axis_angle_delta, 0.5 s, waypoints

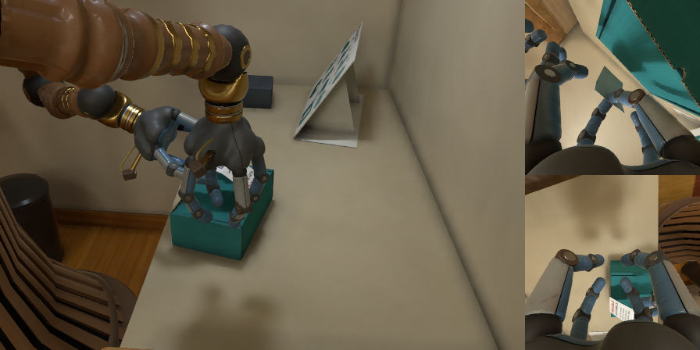R 444 -441 177, 0 0 -100, -14 99 0, 50, tips 0 -35 179, 35 0 179, 0 35 179, -34 0 179. L 473 -258 168, 76 -56 -34, -27 21 -94, 0, tips 0 3 175, 70 0 179, 0 -13 173, -70 0 179. Base. Camera 251 -1121 689, 30 79 -53, 94 -34 3

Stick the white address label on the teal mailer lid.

right position: 3.1 3.2 -1.0; rotation: -0.76 -0.65 0.00 1.0; gripper: 4.9; thumb: 0.0 0.1 0.0; index: 0.0 0.0 0.0; middle: 0.0 0.0 0.0; ring: -0.1 0.0 0.0
left position: -0.3 0.3 -0.5; rotation: -0.24 0.35 -0.90 0.1; thumb: 0.0 -0.6 -0.4; index: 0.0 0.0 0.0; middle: -0.1 0.6 -0.2; ring: 0.0 0.0 0.0
base: 0.0 0.0 0.0
